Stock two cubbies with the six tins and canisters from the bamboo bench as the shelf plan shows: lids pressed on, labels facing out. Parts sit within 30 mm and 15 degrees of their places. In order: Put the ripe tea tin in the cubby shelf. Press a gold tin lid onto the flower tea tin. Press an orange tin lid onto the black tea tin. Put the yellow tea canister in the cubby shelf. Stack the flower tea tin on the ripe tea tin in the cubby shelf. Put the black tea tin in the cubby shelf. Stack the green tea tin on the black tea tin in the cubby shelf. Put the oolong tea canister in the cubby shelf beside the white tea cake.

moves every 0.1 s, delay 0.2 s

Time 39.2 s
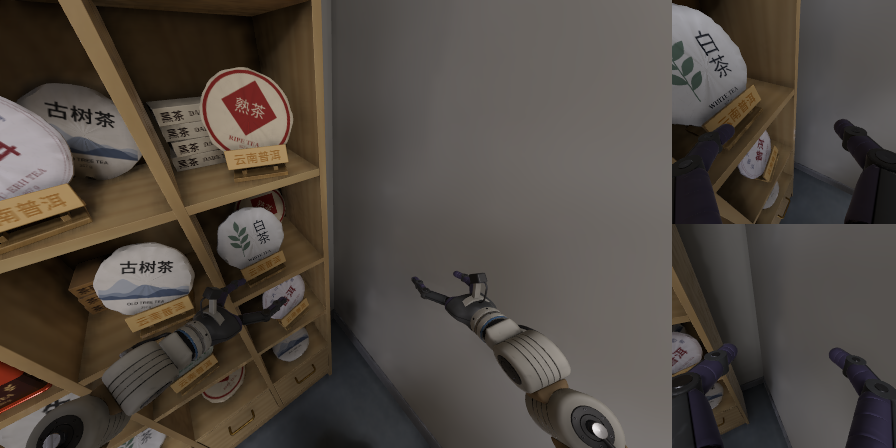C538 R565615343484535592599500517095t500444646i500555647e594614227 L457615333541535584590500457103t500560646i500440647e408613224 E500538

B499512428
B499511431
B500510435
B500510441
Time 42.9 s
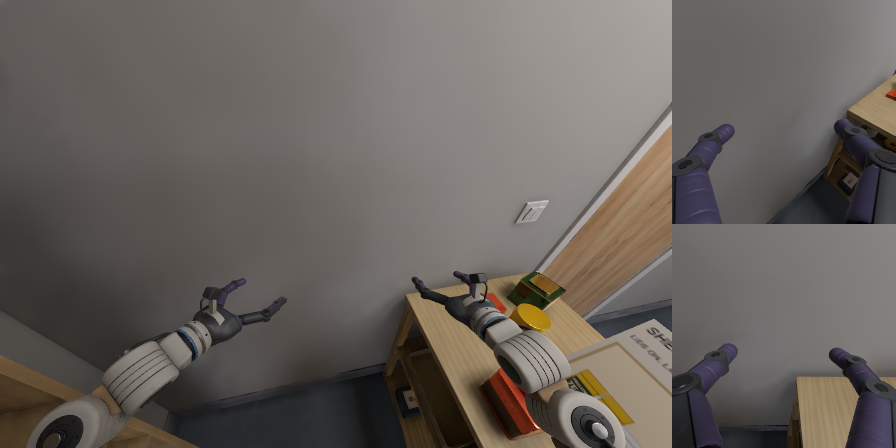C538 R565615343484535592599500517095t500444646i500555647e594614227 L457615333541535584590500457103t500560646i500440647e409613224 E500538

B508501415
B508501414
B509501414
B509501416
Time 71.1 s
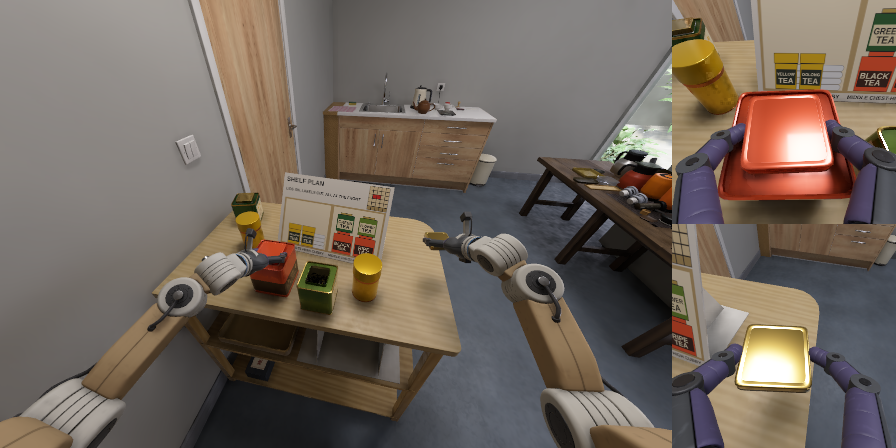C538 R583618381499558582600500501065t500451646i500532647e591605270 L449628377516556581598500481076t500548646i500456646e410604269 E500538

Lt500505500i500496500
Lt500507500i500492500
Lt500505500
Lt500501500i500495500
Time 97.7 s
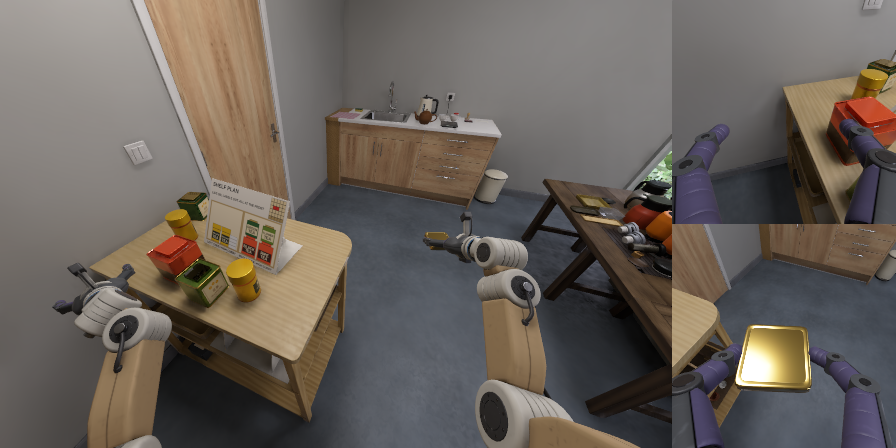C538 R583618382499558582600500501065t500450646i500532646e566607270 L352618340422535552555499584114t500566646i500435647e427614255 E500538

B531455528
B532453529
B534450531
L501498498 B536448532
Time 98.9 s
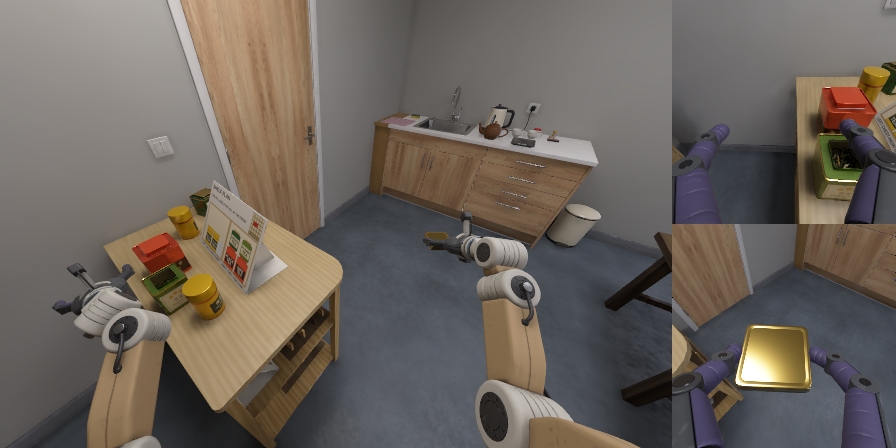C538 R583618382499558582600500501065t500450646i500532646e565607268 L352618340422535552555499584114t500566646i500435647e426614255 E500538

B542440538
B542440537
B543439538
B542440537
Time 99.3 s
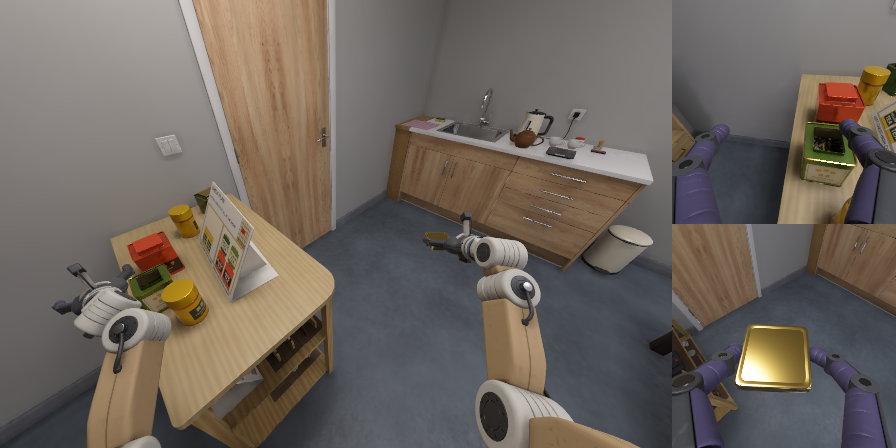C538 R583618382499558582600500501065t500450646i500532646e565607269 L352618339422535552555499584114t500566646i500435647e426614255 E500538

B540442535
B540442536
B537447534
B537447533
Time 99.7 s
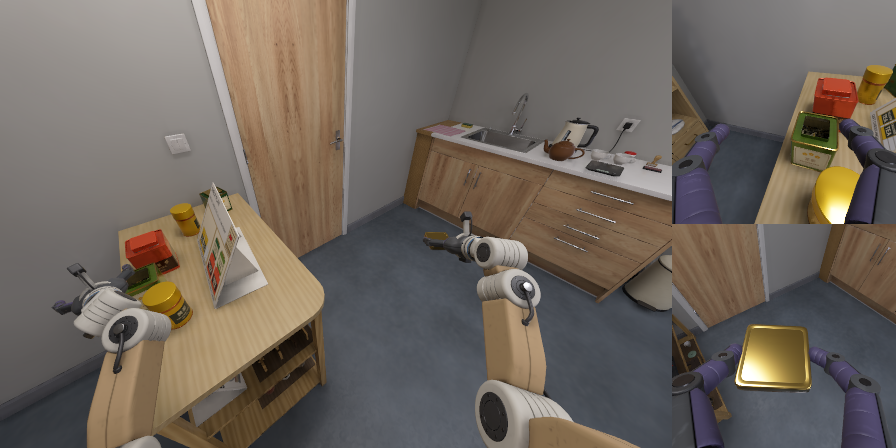C538 R583618381499558582600501501065t500450646i500532646e565607268 L352618339422534552555499584114t500566646i500435647e426614254 E500538

B535449531
B532453529
B531455528
B529458526
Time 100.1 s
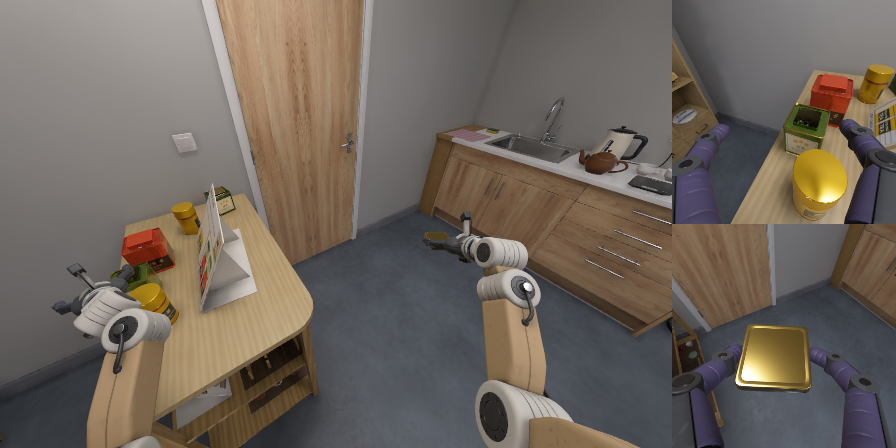C538 R583618381499558582600501501065t500450646i500532646e565607269 L352618339422534552555499584114t500566646i500435647e426614254 E500538

B527461524
B525464522
B522467520
B519472517
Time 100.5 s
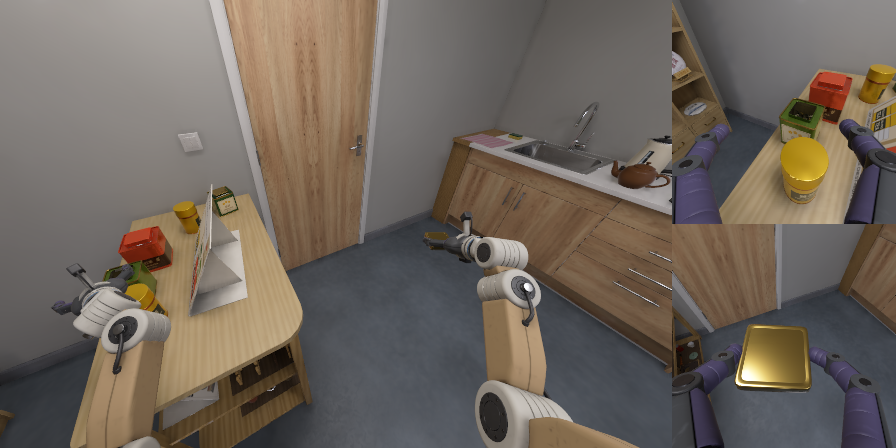C538 R583618381499558582600501501065t500450646i500532646e566607269 L352618339422534552555499584114t500566646i500435647e427614254 E500538

B516475515
B514478513
B512483511
B509488508
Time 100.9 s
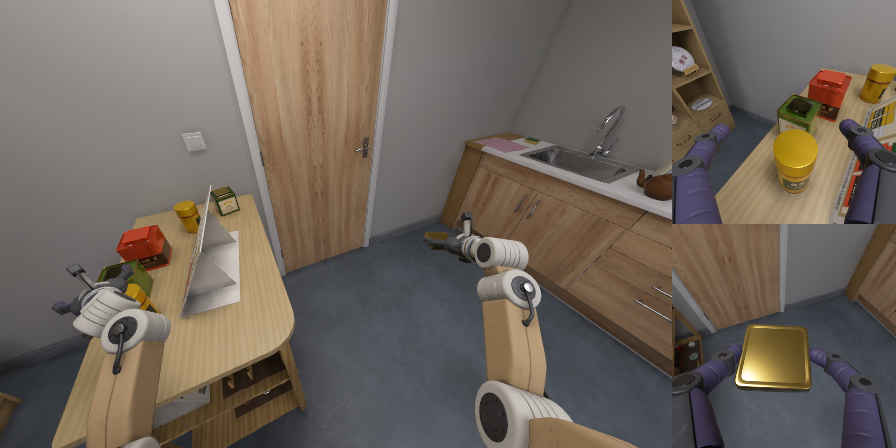C538 R583618381499558582600500501065t500450646i500532646e567607271 L352618339422534552555499584114t500566646i500435647e429614255 E500538

B506491506
B503495503
hold
hold
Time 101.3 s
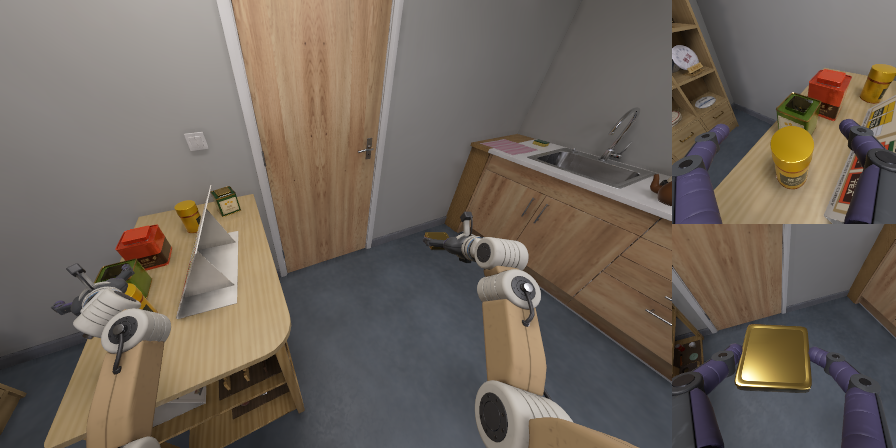C538 R583618381499558582600500501065t500450646i500532646e567607271 L352618339422534552555499584114t500566646i500435647e429614255 E500538

hold
hold
hold
hold
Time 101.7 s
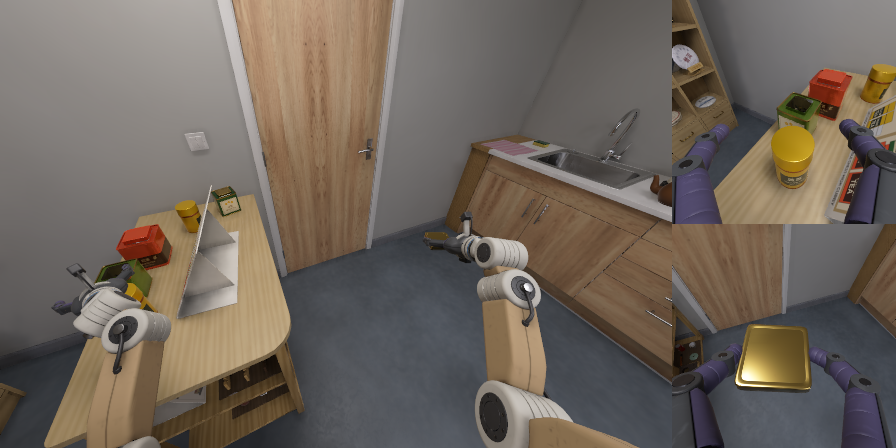C538 R583618381499558582600500501065t500450646i500532646e568607271 L352618339422535552555499584114t500566646i500435647e429614255 E500538

hold
hold
R500504499e501504502 L500503499e508503505
R500512499e501512502 L500512499e517510509
R501519499e501519501 L501519499e519516509
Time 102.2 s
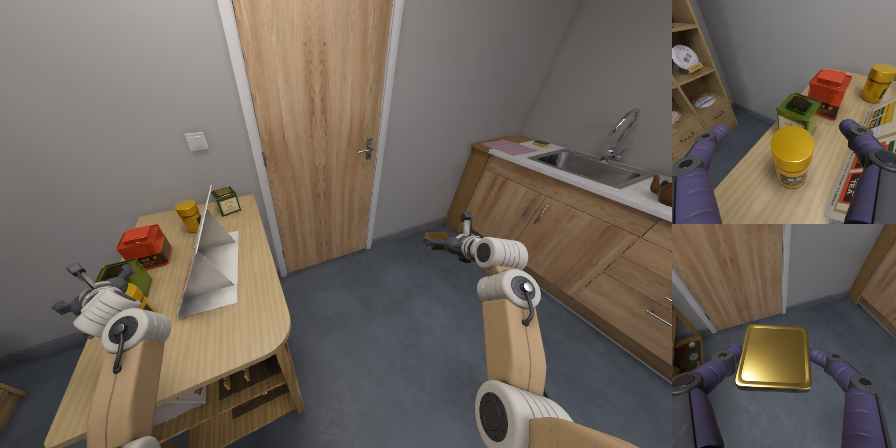C538 R583619382499558582600500501065t500450646i500532646e568606271 L352619339422535552555499584114t500566646i500435647e430613256 E500538

R501523499e501521500 L501523499e516518508
R501524498e501521500 L501524499e514518507
R500521498e500520501 L501521498e512517507
R500518498e500519502 L500518498e511516508
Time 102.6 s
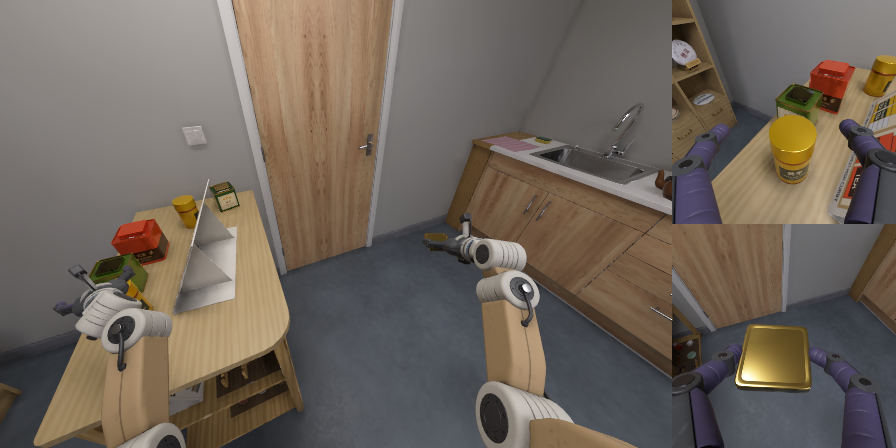C538 R583620381499558582600500501065t500450646i500532646e568607271 L352620339422535552555499584114t500566646i500435647e438613259 E500538

R500513499e501519503 L500514499e510515509
R500506499e501512504 Le508509509
hold
hold
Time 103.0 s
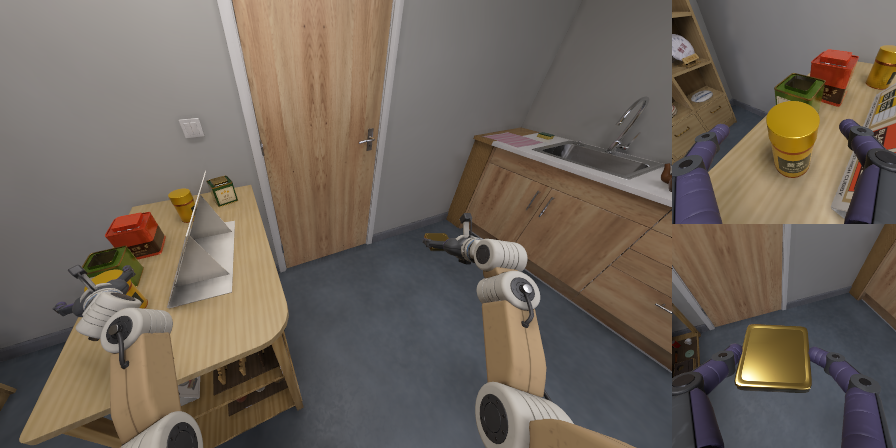C538 R583618381499558582600500501065t500450646i500532646e568607271 L352618339422534552555499584114t500566646i500435647e442611262 E500538

hold
hold
R500499499
L500498500
L500494501501500500500e489502498
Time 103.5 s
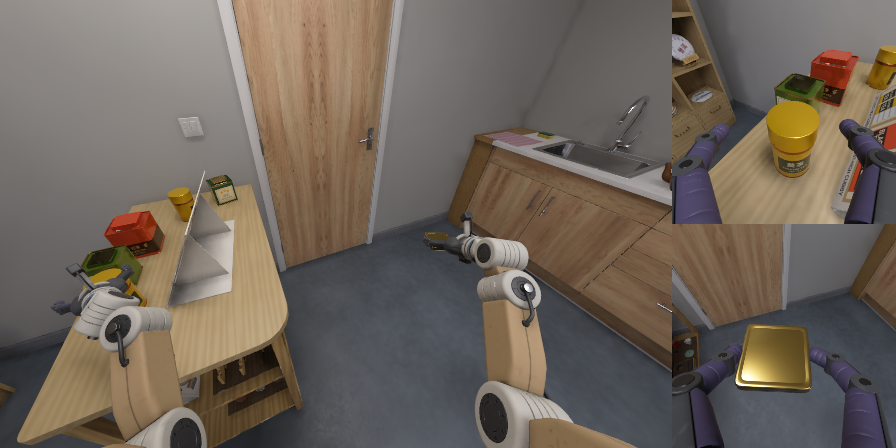C538 R583618381499558582600500501065t500450646i500532646e568607271 L352618339422535552555499584114t500566646i500435647e442611262 E500538

L500490503e476506492
L502490503501501501500e467507488
L505494502501502501500e463506485
L508500499500502500500e461504484
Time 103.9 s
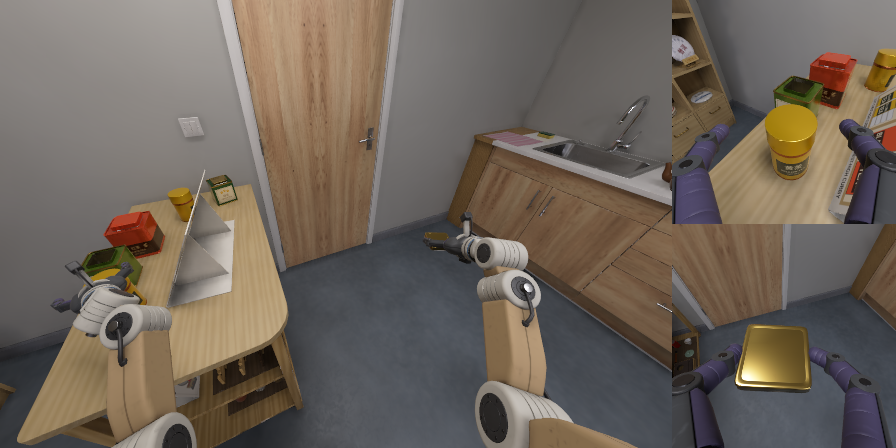C538 R583618381499558582600500501065t500450646i500532646e568607271 L352615340422533553555499583114t500566646i500435647e433613259 E500538

L509505496499502500500e463502484
L508507495498501499500e473499489
L505505496e484498495
hold
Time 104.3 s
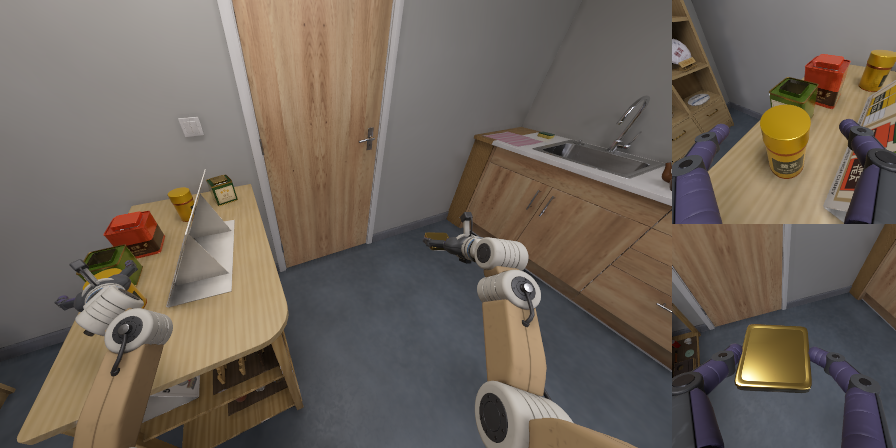C538 R583618381499558582600500501065t500450646i500532646e568607271 L356617340423534554557500582114t500566646i500435647e419614251 E500538

hold
hold
hold
hold
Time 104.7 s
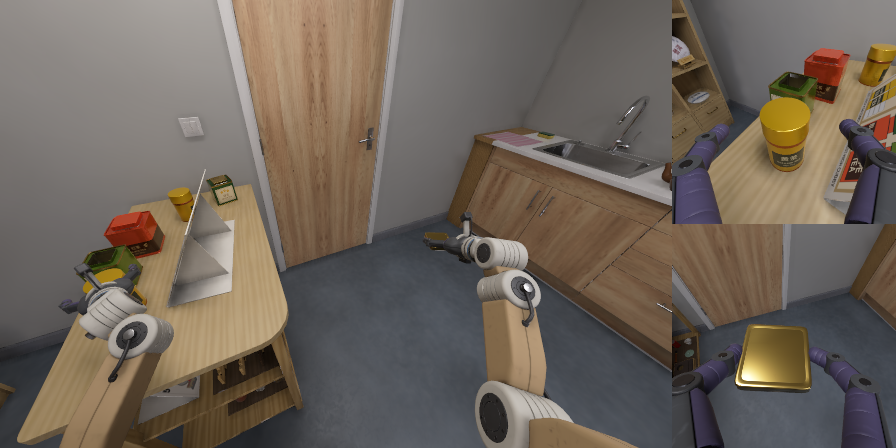C538 R583618381499558582600500501065t500450646i500532646e568607271 L356618340423535554557500582114t500566646i500435647e417614251 E500538

L501498499
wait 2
L501499500
L499503501
L496507503500499501500
L490514507500497501500
L486520512500496500500
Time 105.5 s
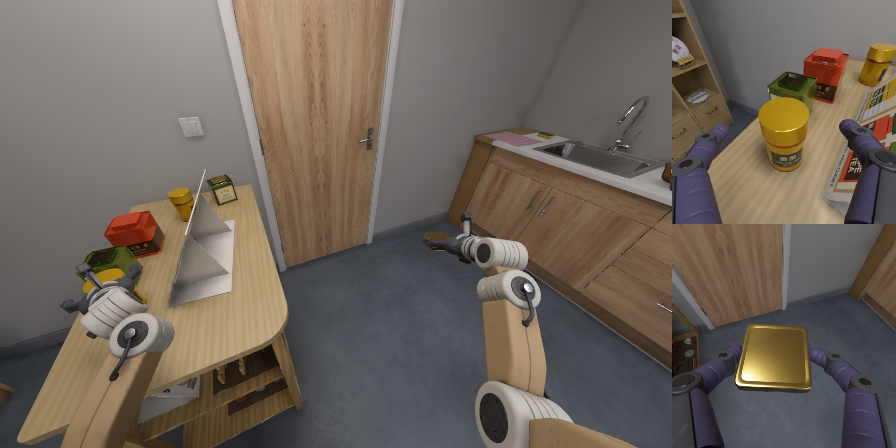C538 R583618381499558582600500501065t500450646i500532646e568607271 L355620341423534553557500582114t500566646i500435647e417614252 E500538

L483525514500495500500
L483528514500495500500
L485526512500496500500
L486523509501497500500
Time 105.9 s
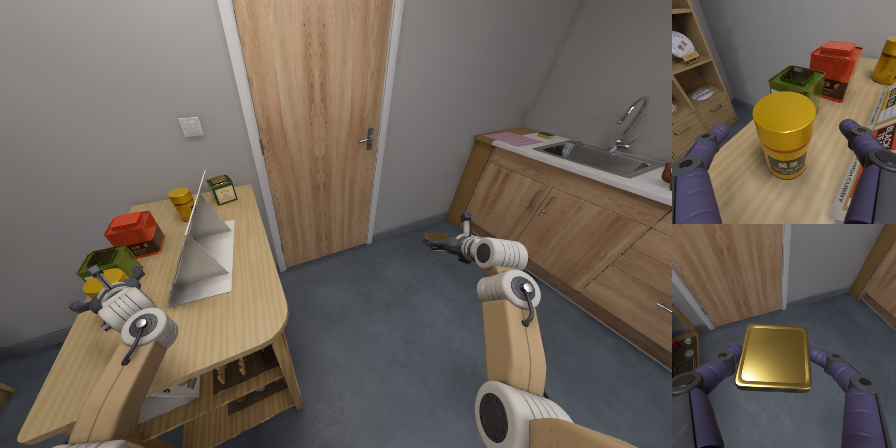C538 R583618381499558582600500501065t500450646i500532646e568607271 L349629346419534548551501586114t500566646i500435647e418611259 E500538

L489519506
L492515504500500499500
L494511502
L496508501
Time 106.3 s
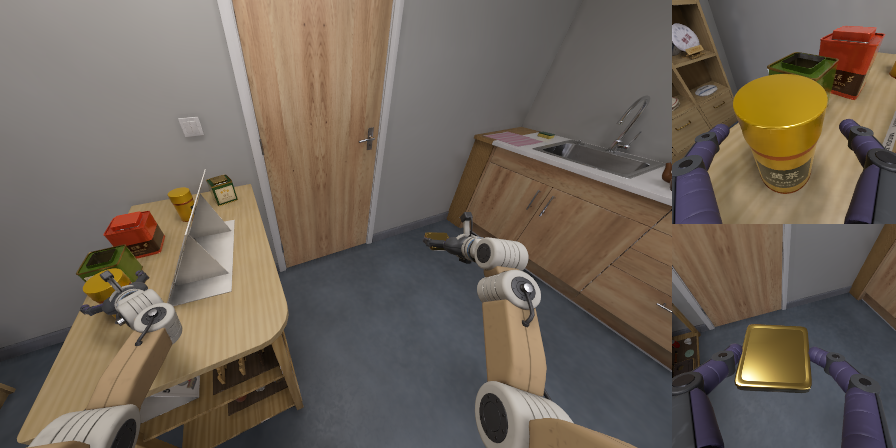C538 R583618381499558582600500501065t500450646i500532646e568607271 L343640350417534545548500588114t500566646i500435647e417608266 E500538

L498504501
hold
hold
hold
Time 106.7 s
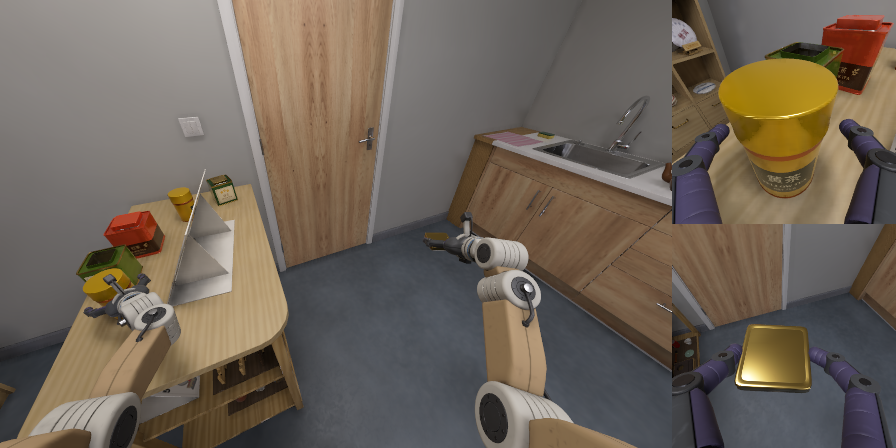C538 R583618381499558582600500501065t500450646i500532646e568607271 L341643351417534545548500588114t500566646i500435647e417607268 E500538

Lt500494500i500504500
hold
Li500504500
Lt500498500i500504500
Lt500499500i500504500
Lt500502500i500504500
Lt500504500i500504500
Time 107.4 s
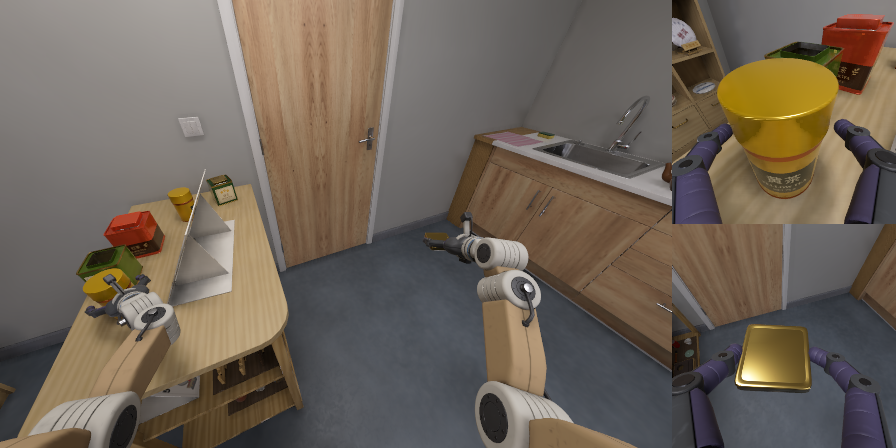C538 R583618381499558582600500501065t500450646i500532646e568607271 L341643351418534545548500588101t500560646i500442647e417607268 E500538

Li500505500
hold
Li500505500
Li500505500
Li500505500
Li500505500
Lt500496500i500501500
Lt500489501i500511500
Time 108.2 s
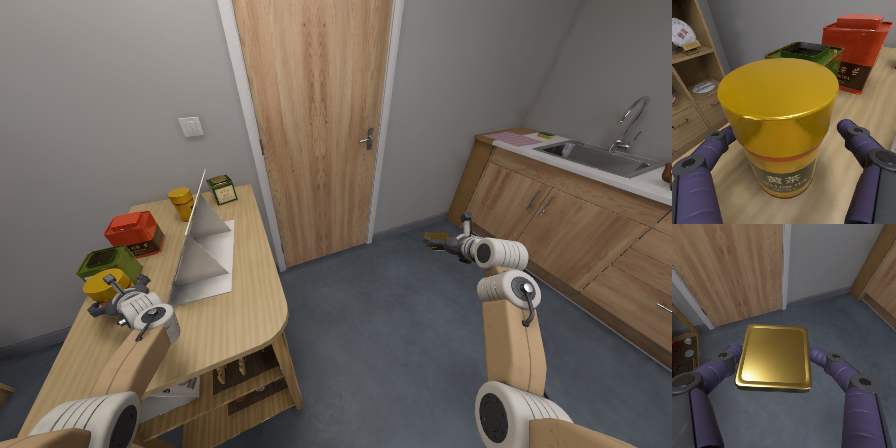C538 R583618381499558582600500501065t500450646i500532646e568607271 L341643351418534545548500588096t500563646i500450647e417607268 E500538

Lt500479501i500525498
Lt500471499i500540492
Lt500473498i500537491
Lt500469496i500541488
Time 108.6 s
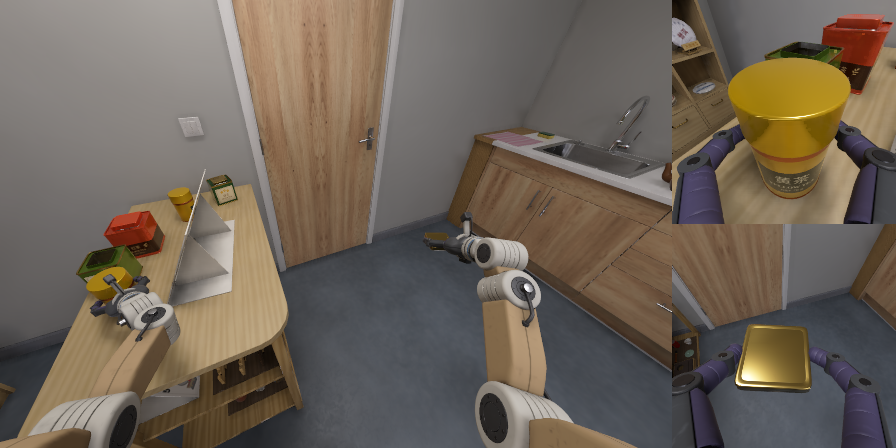C538 R583618381499558582600500501065t500450646i500532646e568607271 L341643351418534545548500588077t500553647i500459646e417607268 E500538

Lt500466495i500541488
R503499498500501500500 L500497498t500466494i500542487
R507499496500503500500 L500494498
R515500493500507500500 L501488498
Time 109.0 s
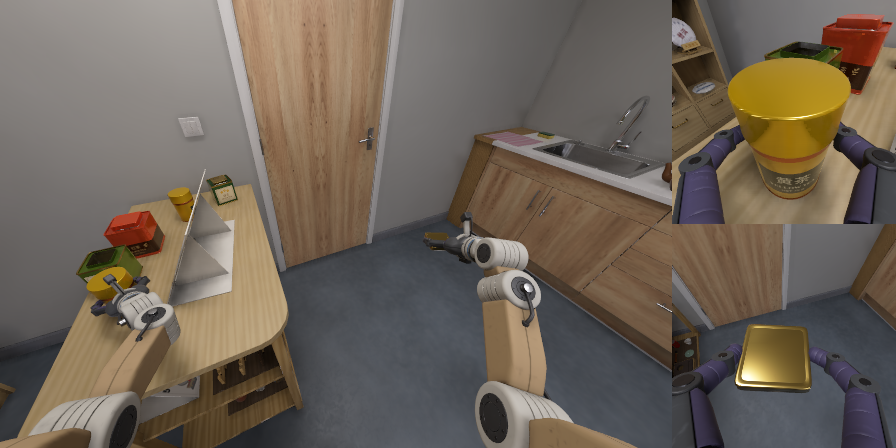C538 R584618381500558582600500500065t500450646i500532646e568607271 L341643351418535545548500588075t500551646i500459646e417607267 E500538

R523502491500511500500 L501480498
R530503489500514500500 L501472498e494500497
R536505487500517500500 L500467498
R538505486500518500500 L500470499
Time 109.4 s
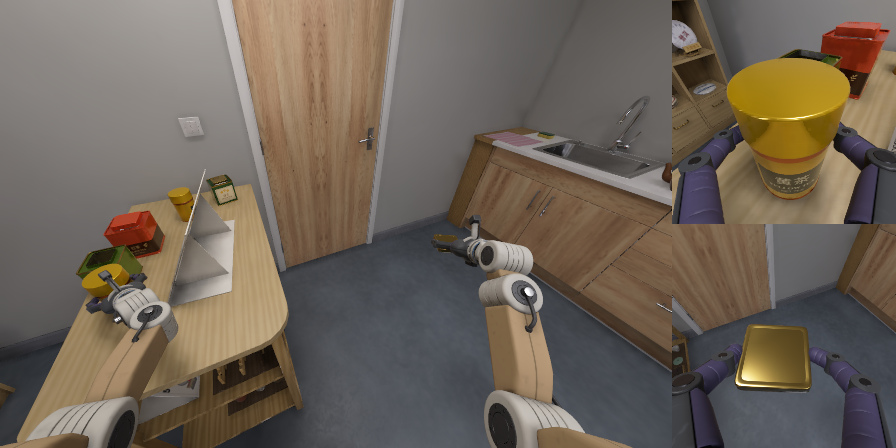C538 R593620378511558581599500486065t500450646i500532646e573609268 L341636350418534545548500588075t500551646i500459646e415608265 E500538

R540505486500519500500 L501474500
R538505487500518500500 L501482499
R532504489500516499500 L501491499
R524502491500512499500
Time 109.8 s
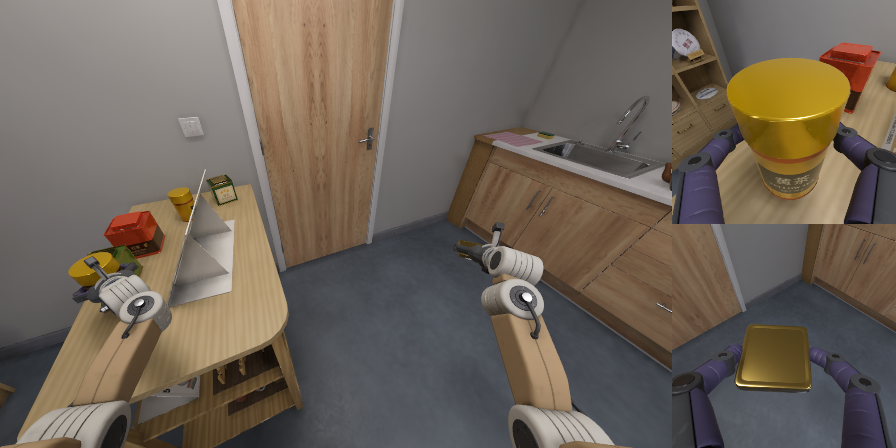C538 R611623372534558574591501458065t500450646i500532646e580610266 L341626350418535545548500588075t500551646i500459646e414608265 E500538

R516501494500508500500
R509500496500505500500
hold
hold
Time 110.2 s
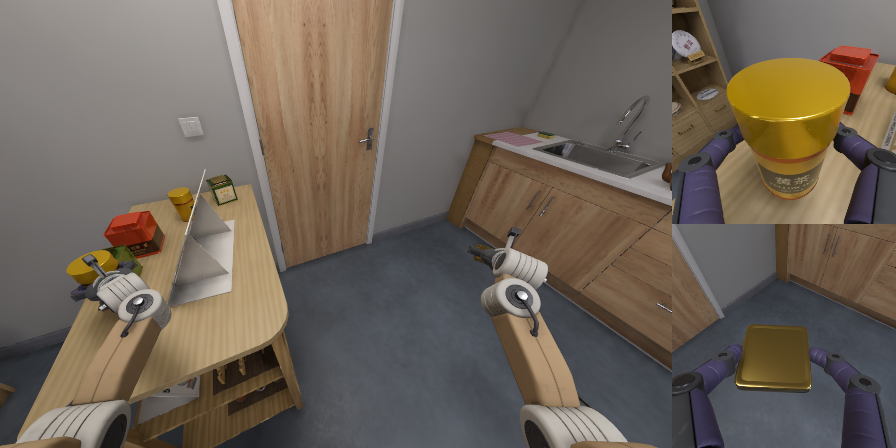C538 R618623370542558570586501448065t500450646i500532646e583609266 L341625351418534545548500588075t500551646i500459646e414608265 E500538

hold
hold
R501499499
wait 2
R500499499
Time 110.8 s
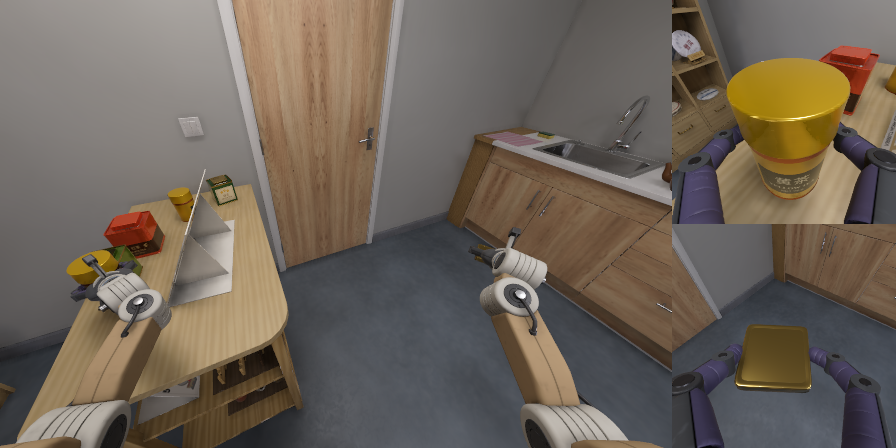C538 R618624370542558570585500448065t500450646i500532646e583609267 L341626351418534545548500588075t500551646i500459646e414608265 E500538

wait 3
B499503504
B497510510
B495517517
B493523524
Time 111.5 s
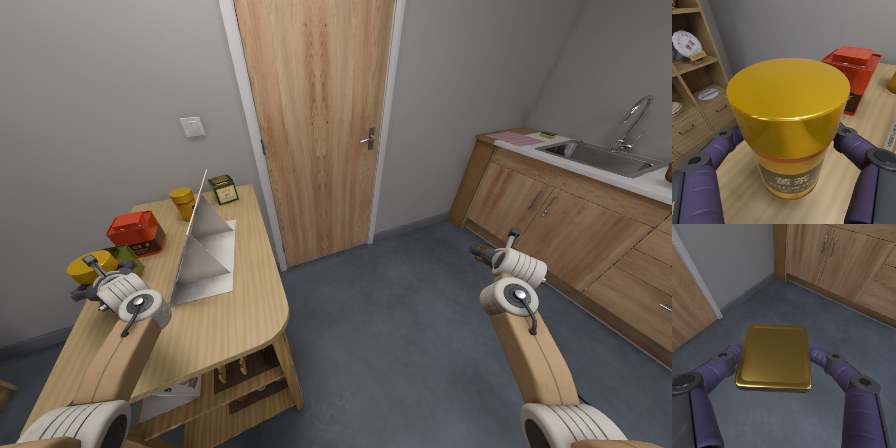C538 R617624370542558570585501448065t500450646i500532646e582609266 L341625350417534545548500588075t500551646i500459646e413608265 E500538

B490530531
B488536536
B486541542
B484545548
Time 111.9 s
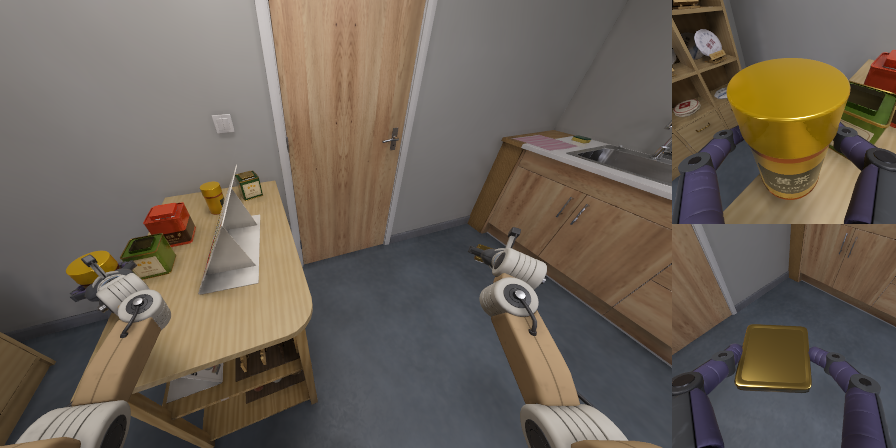C538 R617624370542558570585501448065t500450646i500532646e586609266 L341625350418534545548500588075t500551646i500459646e416608267 E500538

B482550553
B481554556
L499498498 B480558559
B479559561
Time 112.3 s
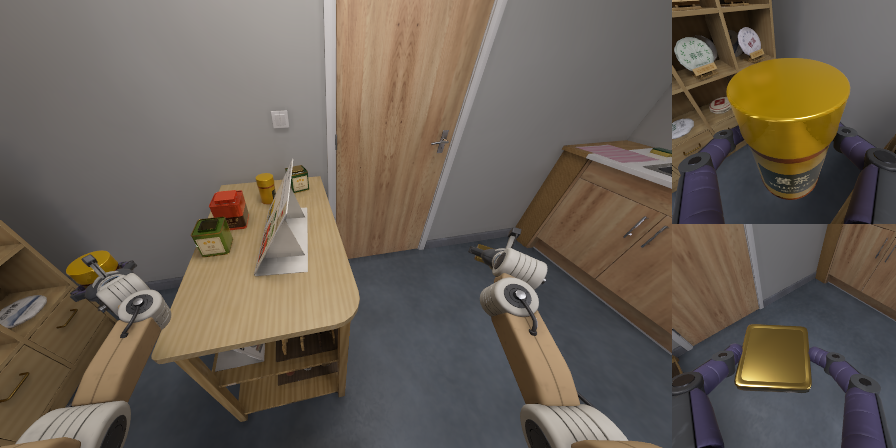C538 R617624370542558570585501448065t500450646i500532646e583609266 L341625350418534545548500588075t500551646i500459646e413608265 E500538

B478560562
B478561564
B479559562
B479558560
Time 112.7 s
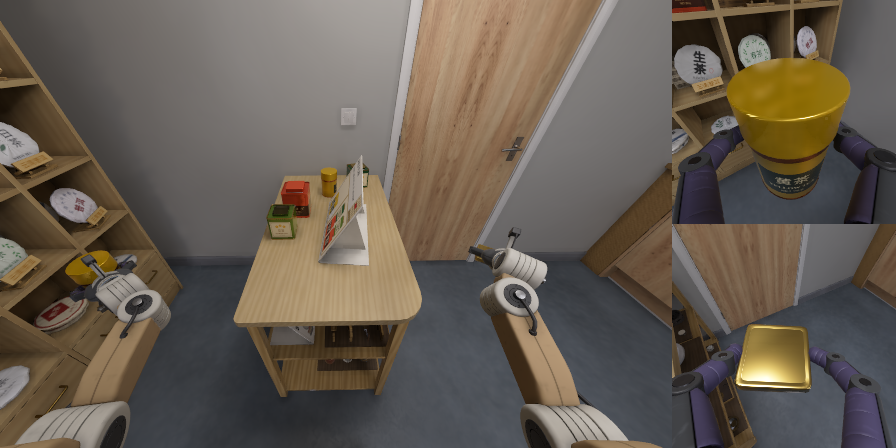C538 R618623370542558570585500448065t500450646i500532646e584609266 L341625350418534545548500588075t500551646i500459646e414608265 E500538

B479557559
B481553556
B483550552
B484548549
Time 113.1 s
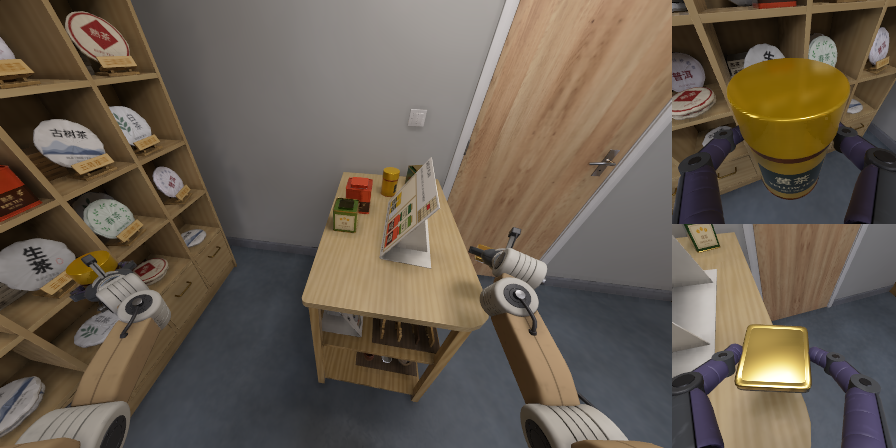C538 R618623370543557570585500448065t500450646i500532646e584609266 L342626350418534545548500588075t500551646i500459646e415608265 E500538

B485542543
B487536537
B490530531
B492525525
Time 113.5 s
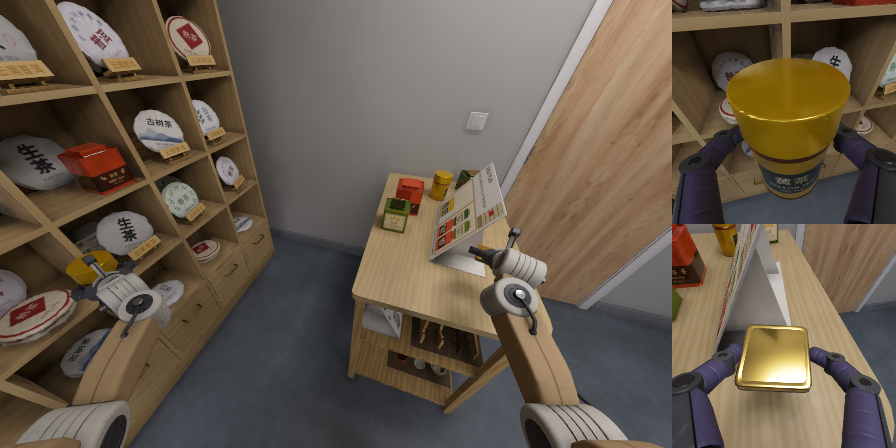C538 R618623370543557570585500448065t500450646i500532646e585609267 L342626350418535545548500588075t500551646i500459646e415608265 E500538

B495518518
B497510511
hold
hold
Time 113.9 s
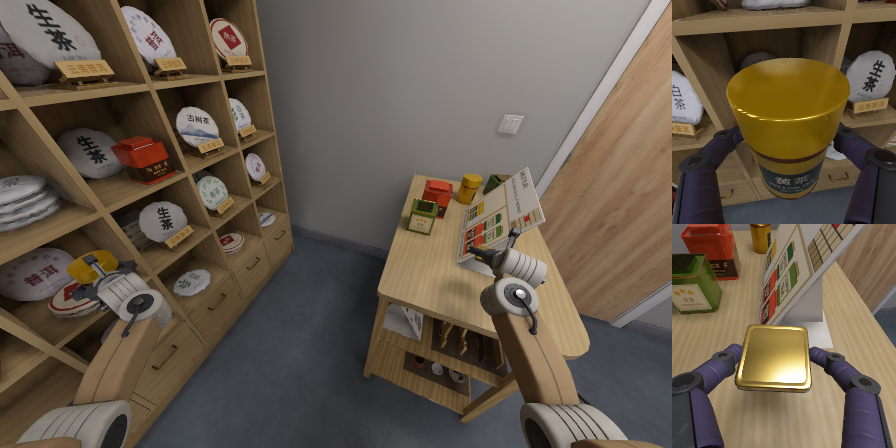C538 R618623370542558570585500448065t500450646i500532646e584609267 L342626351418534545548500588075t500551646i500459646e415608265 E500538

hold
hold
hold
hold
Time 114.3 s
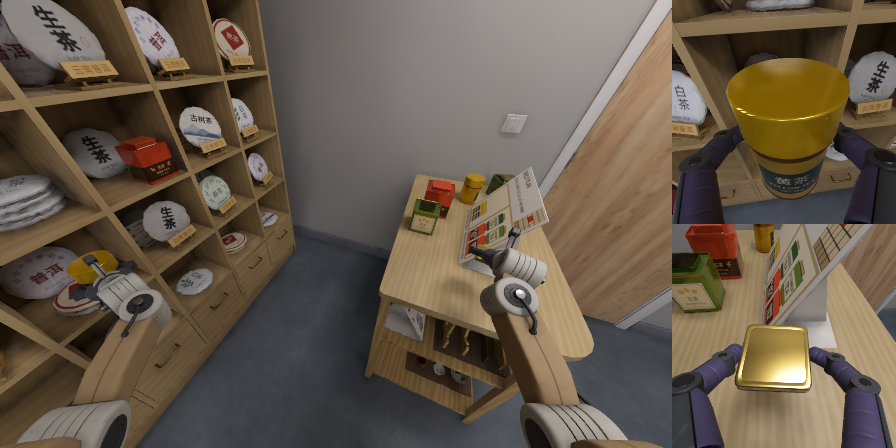C538 R618624370542558570585500448065t500450646i500532646e583609267 L341625350418534545548500588075t500551646i500459646e414608265 E500538

hold
hold
B502500501
B508500503
Rt500533496i500458480 B515500506
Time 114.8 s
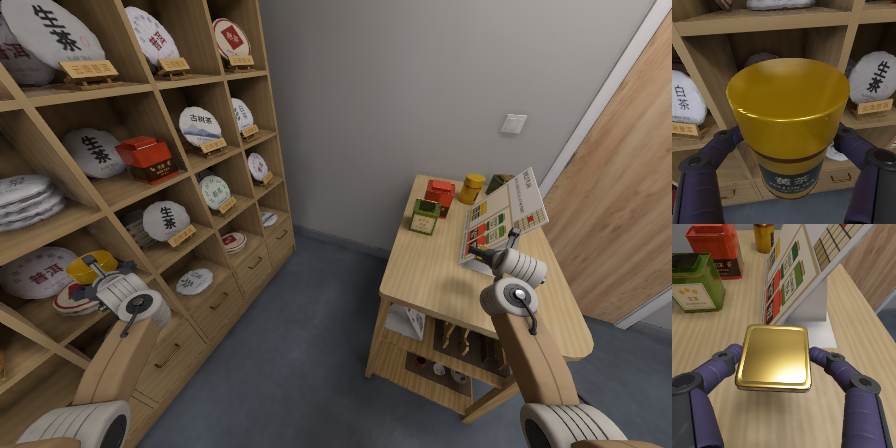C538 R618624370542558570585500448065t500450646i500532646e583609267 L341625351418534545548500588075t500551646i500459646e414608266 E500538

B522500509
B529500512
B534501514
B538501515
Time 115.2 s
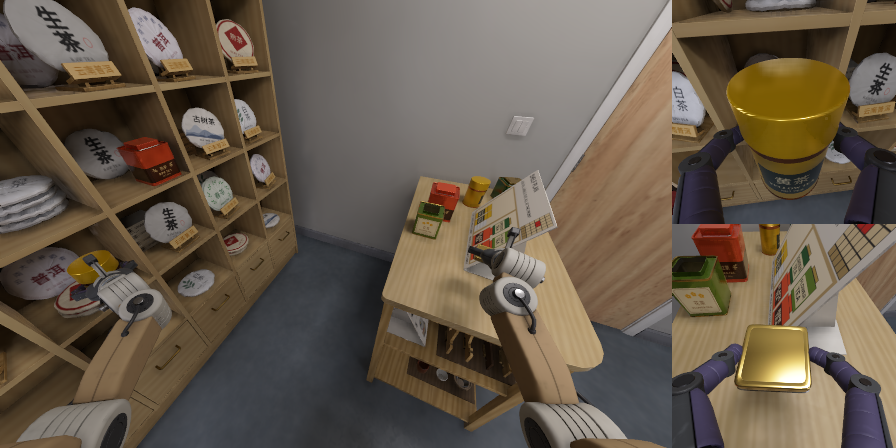C538 R618624371542558570585500448065t500450646i500531646e583609270 L341625351418534545548500588075t500551646i500459646e414607268 E500538

B541500517
B543500518
B543501517
B542501517
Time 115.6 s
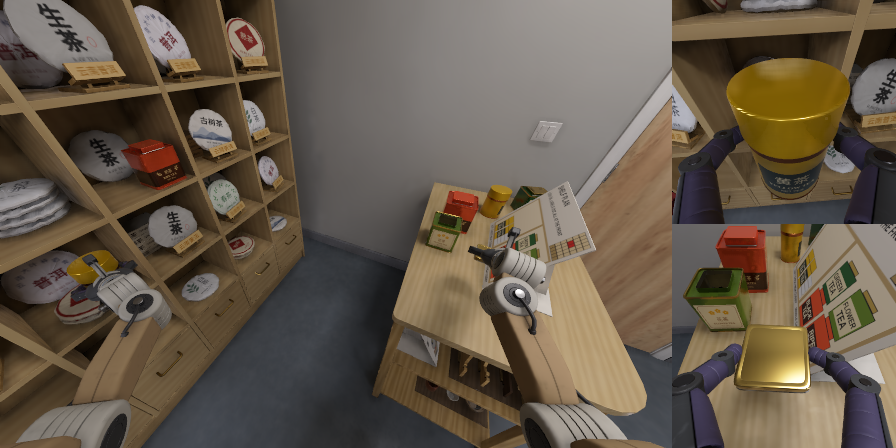C538 R618624370542558570585500448065t500450646i500531646e583609267 L341625351418534545548500588075t500551646i500459646e414608265 E500538

B538500516
B533500514
B528500512
B523500509
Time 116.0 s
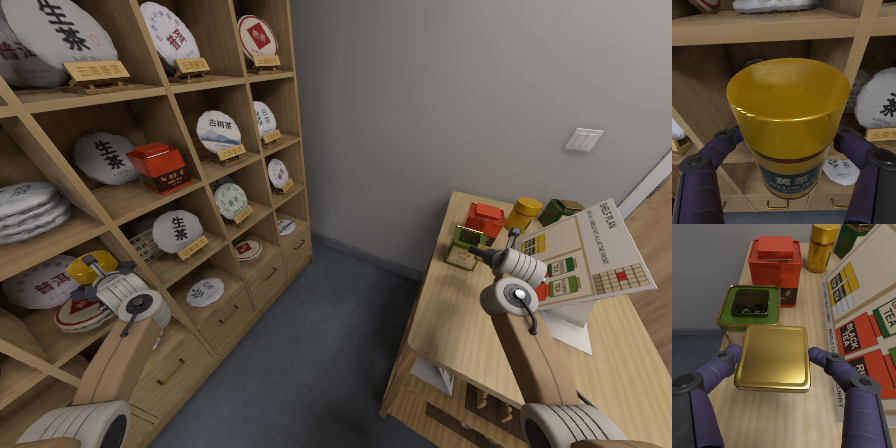C538 R618624369542558570585500448065t500450646i500531646e583609266 L341626350418534545548500588075t500551646i500459646e414608264 E500538

B516500506
hold
hold
hold
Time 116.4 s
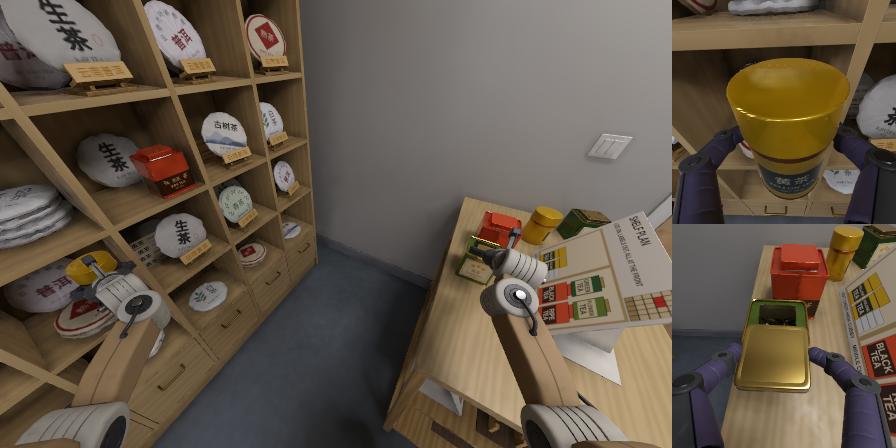C538 R618624369542558570585500448065t500450646i500531646e583609265 L341626350418534545548500588075t500551646i500459646e414608264 E500538

hold
hold
hold
hold
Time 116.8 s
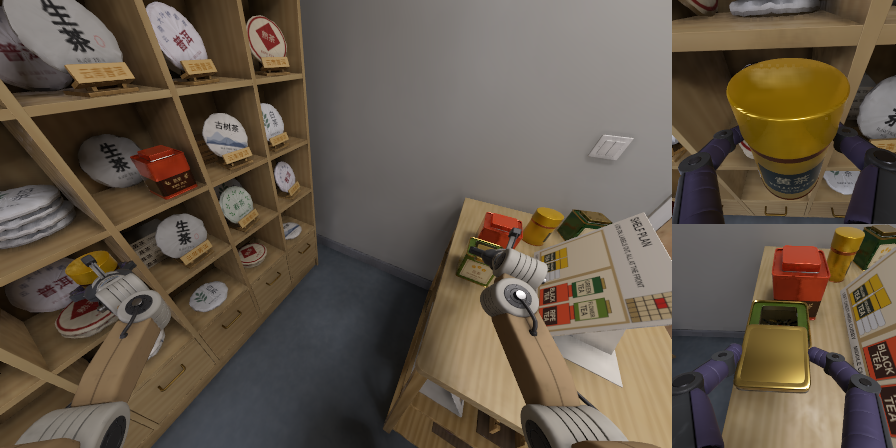C538 R618623370542558570585500448064t500450646i500531646e583609267 L341625351418534545548500588075t500551646i500459646e414608266 E500538

hold
hold
hold
R503499503
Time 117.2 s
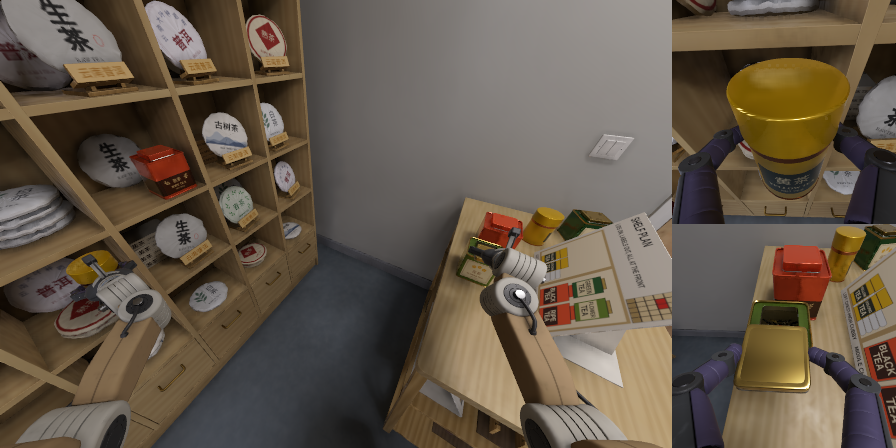C538 R618624370542558570585500448064t500450646i500531646e583609267 L341625350418534545548500588075t500551646i500459646e414608265 E500538

R506500508
R510502515
R514503521
R517505524
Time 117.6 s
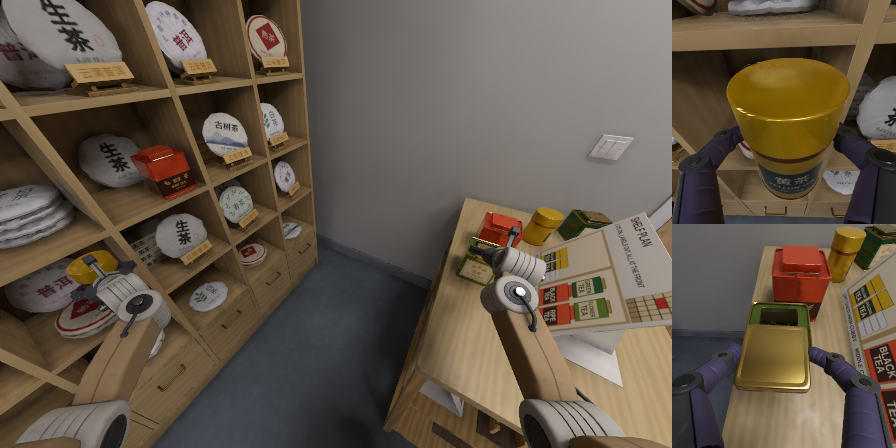C538 R620624374542558570585500448064t500450646i500531646e583607270 L341625351418534545548500588075t500551646i500459646e414608265 E500538

R517506524
R514506520
R511505515
R507504508
